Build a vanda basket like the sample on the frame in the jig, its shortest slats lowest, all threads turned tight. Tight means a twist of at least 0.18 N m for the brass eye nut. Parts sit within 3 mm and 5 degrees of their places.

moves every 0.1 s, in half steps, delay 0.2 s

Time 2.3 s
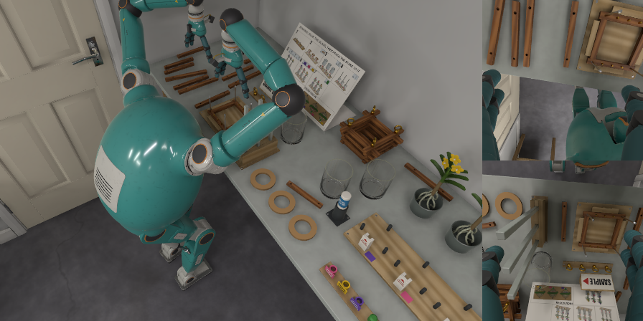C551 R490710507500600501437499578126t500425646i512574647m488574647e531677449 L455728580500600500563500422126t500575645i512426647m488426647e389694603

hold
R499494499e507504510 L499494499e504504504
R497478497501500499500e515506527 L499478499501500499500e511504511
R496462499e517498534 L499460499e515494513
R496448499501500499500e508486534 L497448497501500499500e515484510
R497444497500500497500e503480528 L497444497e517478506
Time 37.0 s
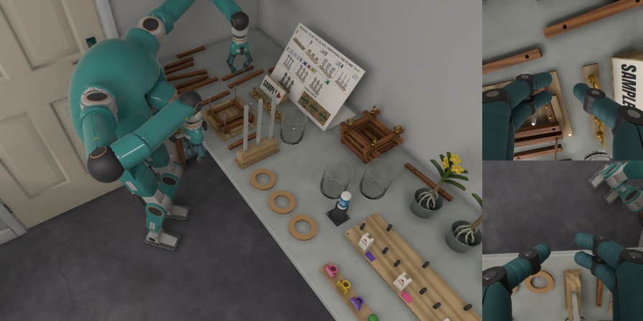C551 R460746457500600500447500585025t500478646i512521647m488520646e411690401 L498761599500600500592500540023t500520646i512481647m488481647e449693656

L542512577501430499500
L548510574501430499500
L552510573501430499500
L555510570500430500500e516502493
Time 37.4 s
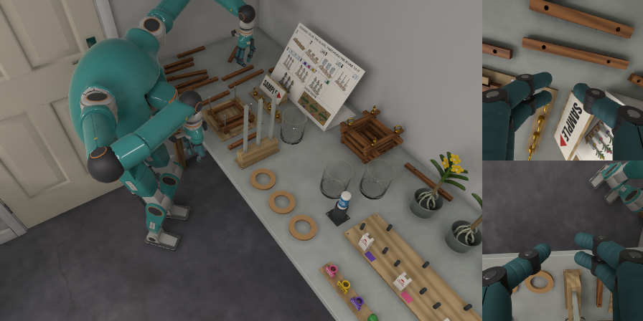C551 R460746457500600500447500585025t500478646i512521647m488520646e411690401 L507764616500600500559500581023t500520646i512481647m488481647e446694658

L559510568500430500500
L560510567501430499500
L556512565503434500500
L550510557503440500500
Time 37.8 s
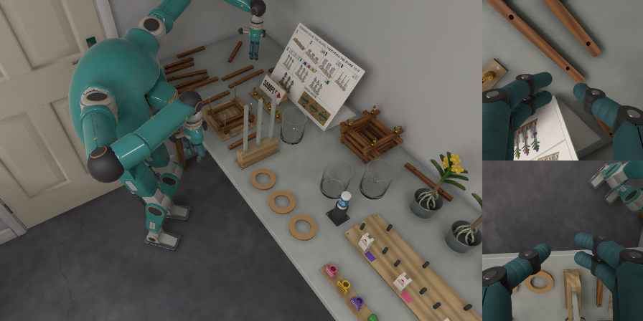C551 R460746457500600500447500585025t500478646i512521647m488520646e411690401 L519766631500600499509501600023t500520646i512481647m488481647e451695655

L542514548501448499500
L534520540501460499500
L527526530501470499500
L517528517501482499500
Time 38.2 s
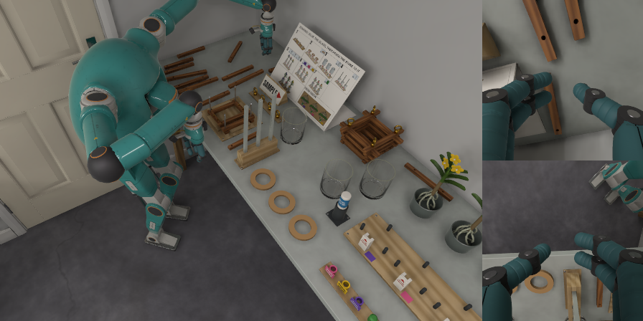C551 R460746457500600500447500585025t500478646i512521647m488520646e411690401 L530769643499600499467500594023t500520646i512481647m488481647e458699652

L507528507
L501516501501498499500
L500504500
hold
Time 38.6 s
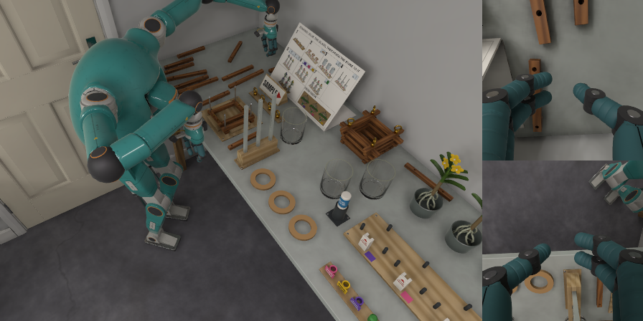C551 R460746457500600500447500585025t500478646i512521647m488520646e411690401 L533774646500600500456500590023t500520646i512481647m488481647e460702650

hold
Lt500502500i500488500m500488500
Li500483502m500483502
Li500480502m500480502
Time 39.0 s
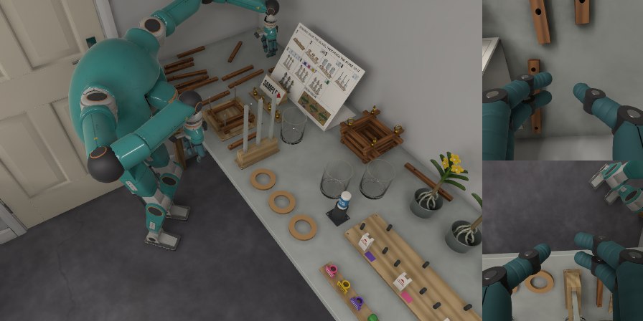C551 R460746457500600500447500585025t500478646i512521647m488520646e411690401 L533774646500600500456500590025t500521646i512478647m488478647e460702651

Li500480501m500480501
Li500480500m500480500
Li500481498m500481498
Li500486498m500486498
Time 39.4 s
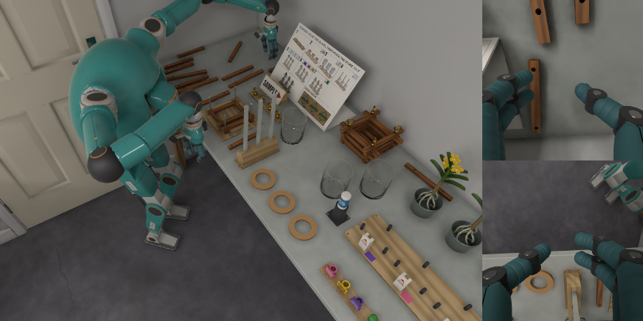C551 R460746457500600500447500585025t500478646i512521647m488520646e411690401 L533774646500600500456500590051t500522646i512454649m488454649e460702651

hold
Li500496499m500496499
hold
hold
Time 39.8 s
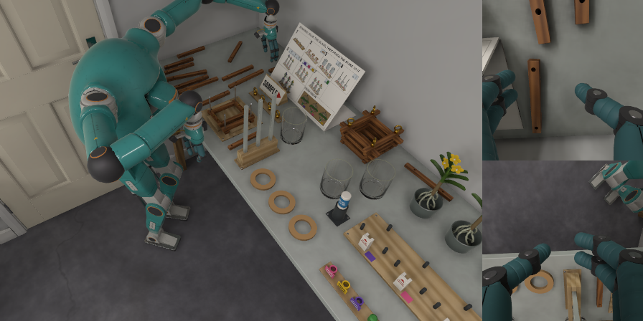C551 R460746457500600500447500585025t500478646i512521647m488520646e411690401 L533774646500600500456500590065t500522645i512440647m488440647e460702651

L508512503
L520524503
L530544504499502501500
L537560506
L525562503500502500500
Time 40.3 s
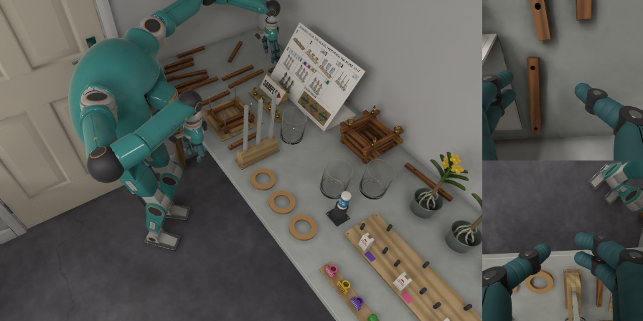C551 R460746457500600500447500585025t500478646i512521647m488520646e411690401 L536778646500600500456500590065t500522645i512440647m488440647e464706648

L510552501
L500536503501500499500
L499520501
L500510500
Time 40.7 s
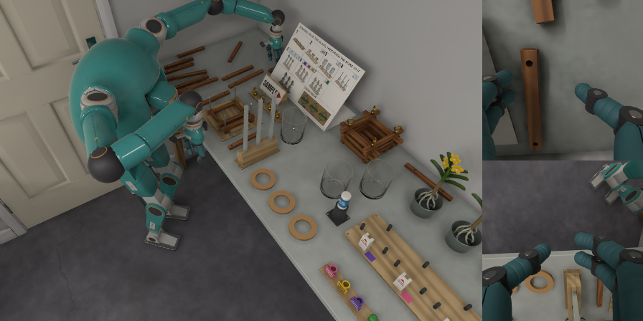C551 R460746457500600500447500585025t500478646i512521647m488520646e411690401 L540790647499600500457500590065t500522645i512440647m488440647e469713643

hold
hold
hold
Lt500495500i500515501m500515501
